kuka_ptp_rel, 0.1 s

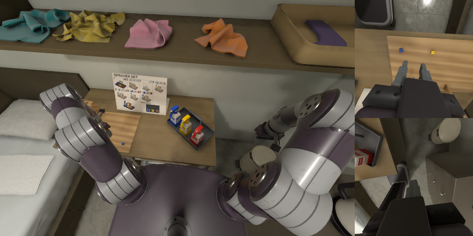R joints 33 -3 52 96 0 35 -34, 329 -360 293, 0 0 -100, 1 -100 0, 0. L joints 48 44 33 78 1 27 124, 345 497 147, 0 -2 -100, 13 99 -2, 33. Torso joints 837. Base. Camera 12 9 920, 55 6 -84, 11 -99 0

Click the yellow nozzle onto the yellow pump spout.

R: GRIP(0.2)
L: PTP_REL {A1 1.74, A2 4.89, A3 -1.91, A4 -4.72, A5 0.00, A6 1.97, A7 -0.01}
